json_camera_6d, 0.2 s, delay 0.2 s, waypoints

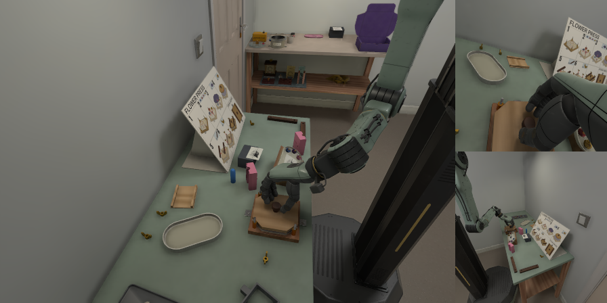R 146 155 753, -12 85 52, -73 -43 53, 33, tips 20 30 148, 28 82 150, 5 83 149, -16 83 145. Base. Camera 677, -4 -78 -62
{"arm": {"position": [0.146, 0.155, 0.753], "rotation": [-0.673, 0.314, -0.670, -0.730, -0.432, 0.530], "gripper": 0.033, "thumb": [0.020, 0.030, 0.148], "index": [0.028, 0.082, 0.150], "middle": [0.005, 0.083, 0.149], "ring": [-0.016, 0.083, 0.145]}, "base": [0.000, 0.000, 0.000]}

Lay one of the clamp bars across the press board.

{"arm": {"position": [0.114, 0.048, 0.808], "rotation": [-0.765, 0.275, -0.583, -0.632, -0.491, 0.599], "gripper": 0.034, "thumb": [0.020, 0.030, 0.148], "index": [0.028, 0.082, 0.150], "middle": [0.005, 0.082, 0.149], "ring": [-0.016, 0.083, 0.145]}, "base": [0.000, 0.000, -0.001]}
